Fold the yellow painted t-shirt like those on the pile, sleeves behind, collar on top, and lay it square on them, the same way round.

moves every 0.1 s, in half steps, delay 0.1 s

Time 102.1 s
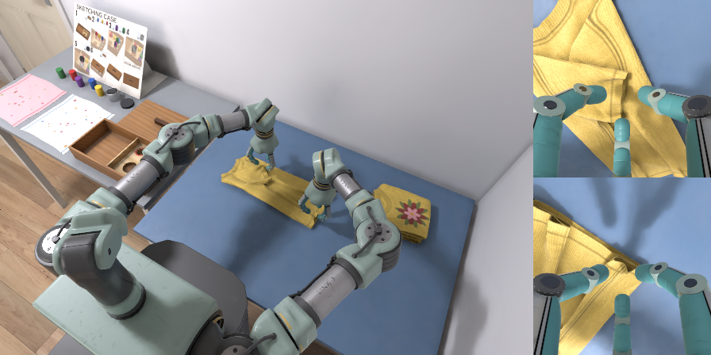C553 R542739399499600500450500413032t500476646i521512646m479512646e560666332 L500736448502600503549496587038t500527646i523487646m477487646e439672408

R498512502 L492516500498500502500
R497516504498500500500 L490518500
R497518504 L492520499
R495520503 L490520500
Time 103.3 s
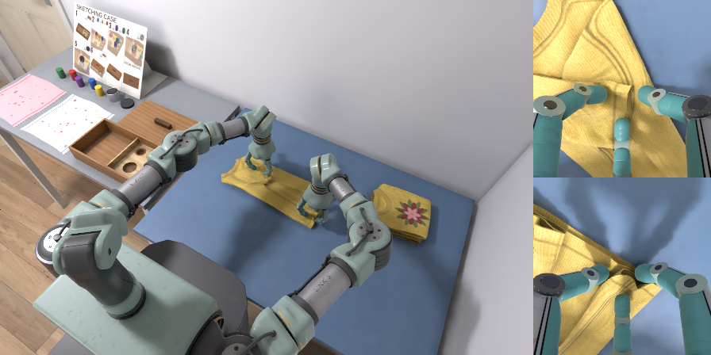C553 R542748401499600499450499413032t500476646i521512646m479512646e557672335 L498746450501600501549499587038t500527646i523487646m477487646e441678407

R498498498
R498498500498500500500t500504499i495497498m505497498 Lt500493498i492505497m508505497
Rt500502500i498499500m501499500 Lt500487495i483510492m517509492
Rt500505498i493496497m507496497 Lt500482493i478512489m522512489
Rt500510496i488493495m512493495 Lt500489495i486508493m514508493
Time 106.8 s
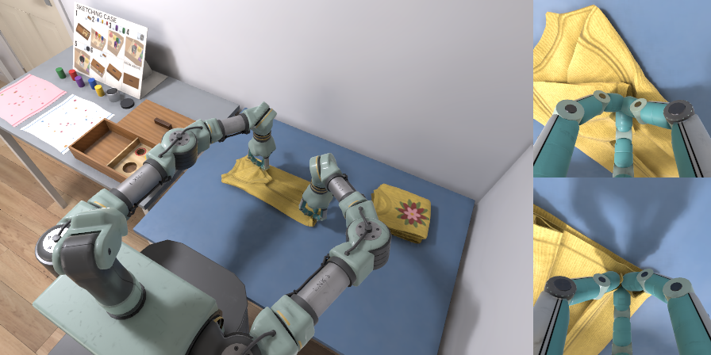C553 R542748401500600498451498413002t500489643i507504642m493504642e557672335 L498743450500600501564499576000t500506642i507499643m493498643e441675407

L495496495500532500500t500512504i508493503m492493503
L495496495500534500500t500511504i509492504m491492504
L495496495500534500500t500512503i513490503m487491503
L494496497500534500500t500506501i507495501m493496501
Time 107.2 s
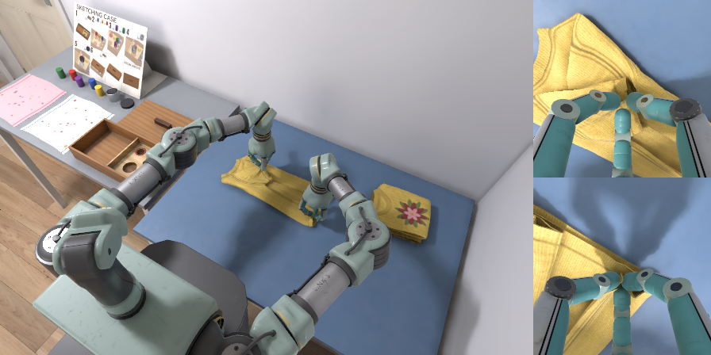C553 R542748401500600498451498413002t500489643i507504642m493504642e557672335 L497742450500600500578500562013t500516645i512494645m488493645e441675407

L493496497500534500500t500507500i507496500m493496500
L495496495500534500500t500504500i503498500m497498500
L495496495500534500500t500506500i505497500m495497500
L495496495500534500500
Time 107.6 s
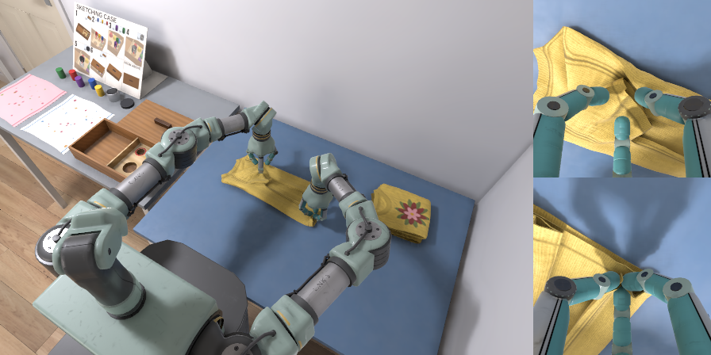C553 R542748401500600498451498413002t500489643i507504642m493504642e557672335 L497742450500600500590500544033t500524646i521488646m479488646e440675407

L495496495500532500500
L495498495500532500500
L494498497500530500500
L494498497500530500500
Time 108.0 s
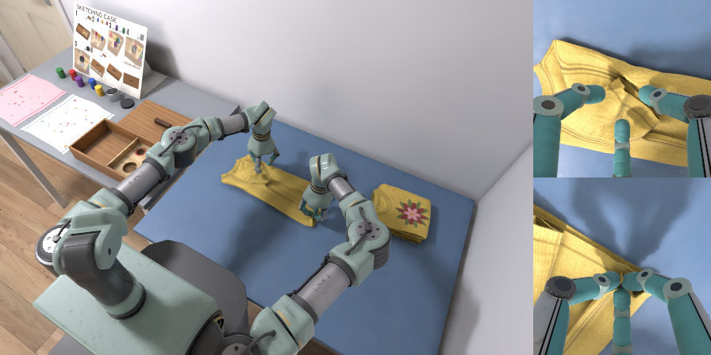C553 R542748401500600498451498413002t500489643i507504642m493504642e557672335 L497742450500600500597500525040t500528646i525486646m476486646e440674407

L495500495500528500500
L497502493500526500500
L497504495500526500500
L497504495500522500500
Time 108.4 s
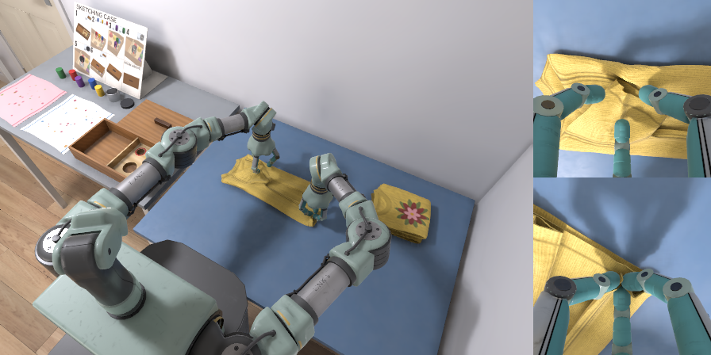C553 R542748401500600498451498413002t500489643i507504642m493504642e557672335 L497742450500600500600500507040t500528646i525486646m476486646e441674407

L495502495500516500500
hold
hold
hold
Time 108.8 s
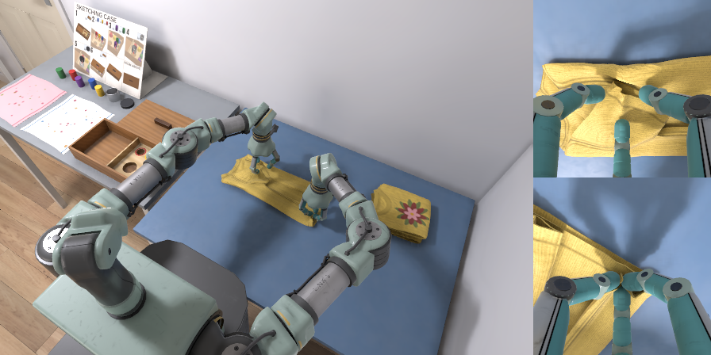C553 R542748401500600498451498413002t500489643i507504642m493504642e557672335 L497743450500600500600500496040t500528646i525486646m476486646e441675407

L495500495
L495504495
L494508497502500498500
L494510497
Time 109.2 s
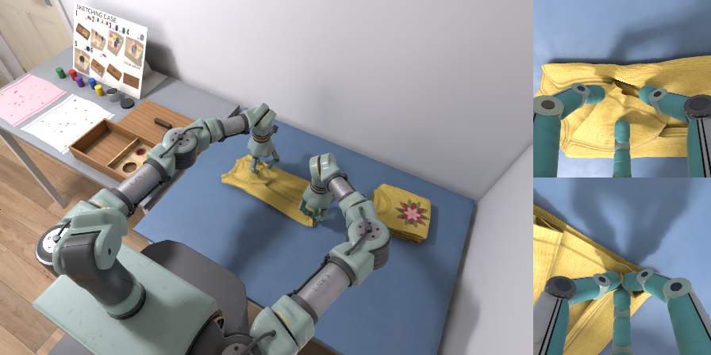C553 R542748401500600498451498413002t500489643i507504642m493504642e557672335 L497744450500600500600500496040t500528646i525486646m476486646e441675407

L494510497
L494510497500498498500
L494508497
L494506497
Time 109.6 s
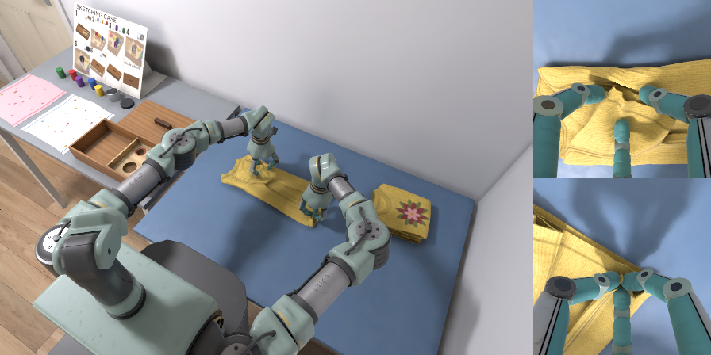C553 R542748401500600498451498413002t500489643i507504642m493504642e557672335 L497746450501600501600499497041t500528646i525486646m476486646e440677407

L495502495
hold
hold
Lm499499501
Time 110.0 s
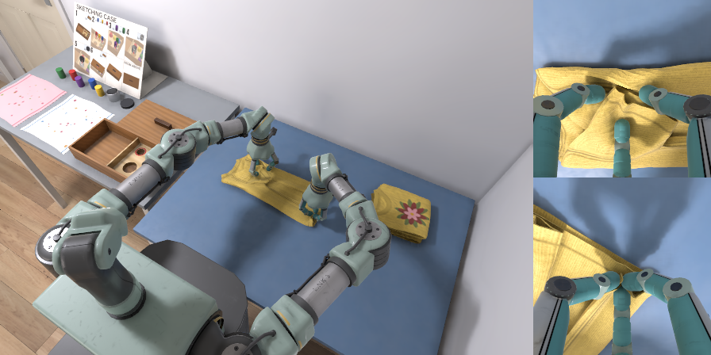C553 R542748401500600498451498413002t500489643i507504642m493504642e557672335 L496747450501600501600499497041t500528646i525486646m475486647e439677408

L497498495
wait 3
Lt500498500i498501500m502501500
Lt500493498i492505497m509505497
Lt500486495i483510492m518511492
Lt500483493i479512489m522513488
Lt500485494i482510491m518510490
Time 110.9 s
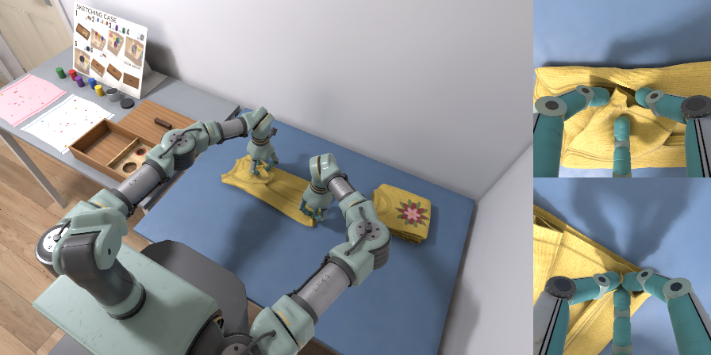C553 R542748401500600498451498413002t500489643i507504642m493504642e557672335 L496747450501600501600499497024t500522644i517490644m483490644e439677407

Lt500492498i491505497m509505496
Lm507503498
Li493503498
Lt500494498i491504496m510504496
hold
Lt500491496i488506494m513506493
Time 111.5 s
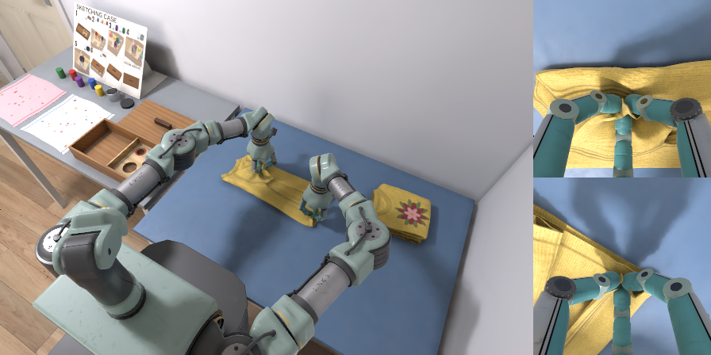C553 R542748401500600498451498413002t500489643i507504642m493504642e557672335 L496748450501600501600499497003t500511642i509496641m492497642e439677408

Lt500486492i482509488m519509487
Lt500485491i480510486m520510485
Lt500484491i479511485m522511484
hold
hold
Lt500483490i478512484
Lm523511483
hold
Lm523512483
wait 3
Lt500482489
hold
Li477512483
hold
Lm524512482
hold
hold
R499494496 L495492495
R497492495502500500500 L493484493
R497490495 L492476490
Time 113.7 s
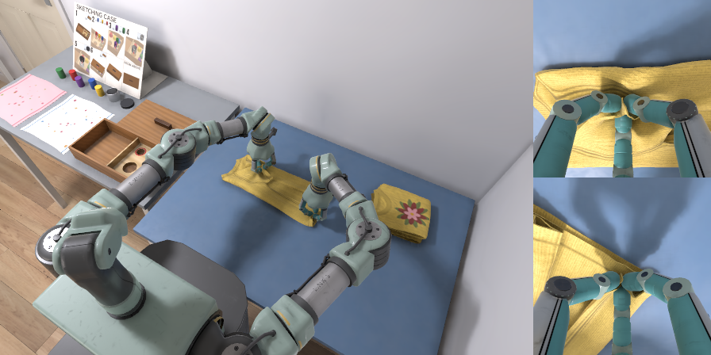C553 R542748401500600498451498413002t500489643i507504642m493504642e557672335 L496747450501600501600499497002t500510643i508496643m492497643e439677408

R495488495502500498500 L490472488500500502500
R495486493502500498500 L488470488
R496486491 L488468486
R496486491502500500500 L487466483
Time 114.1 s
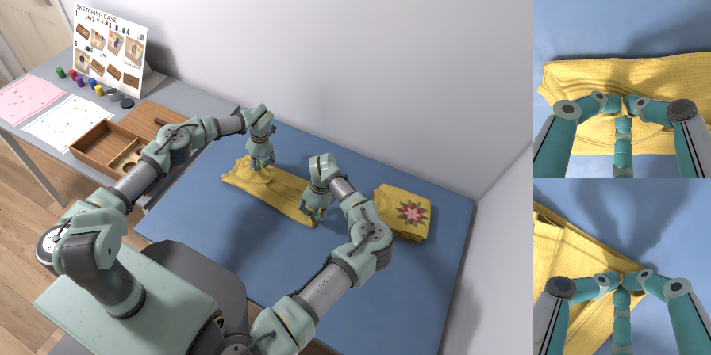C553 R541746401500600500450500413002t500489643i507504642m493504642e558671334 L495743449500600501600500497002t500510643i508496643m492497643e437674409

R494486491 L487468481
R494486491 L485470481498500500500
R494488491 L486470479
R494490491 L486472479
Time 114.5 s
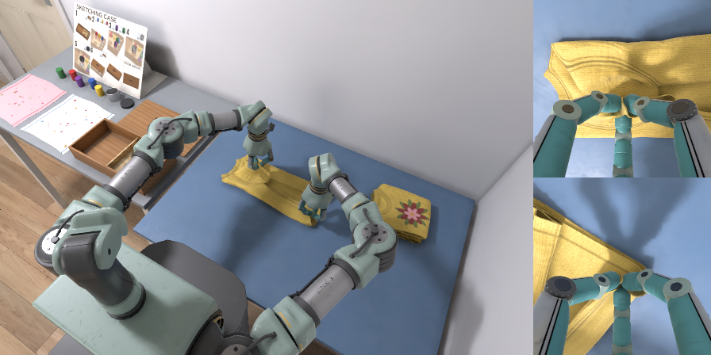C553 R541744399500600500451500413002t500489643i507504642m493504642e559669332 L493737446500600500600500497002t500510643i508496643m492497643e431669412

R496490491 L486476479
R496490491 L487480481
R495492493 L489484484e489504504
L492490488e496506501
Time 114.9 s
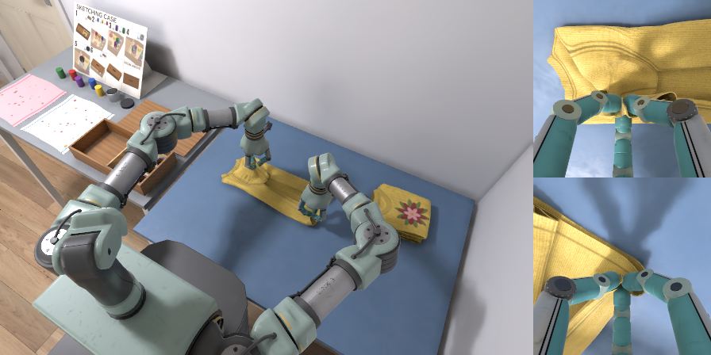C553 R540743398500600500451500413002t500489643i507504642m493504642e560668332 L491734443500600500600500497002t500510643i508496643m492497643e427667413

hold
R498498498
hold
hold
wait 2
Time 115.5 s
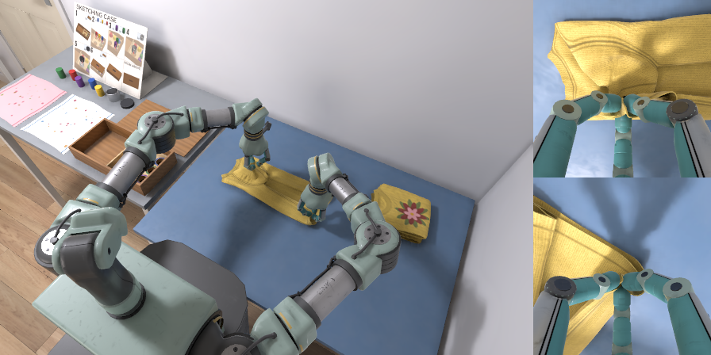C553 R540742398500600500451500413002t500489643i507504642m493504642e560668331 L491733442500600500600500497002t500510643i508496643m492497643e426667414

hold
L500496500
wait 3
R497494495 L492490488
R496492491 L486484479
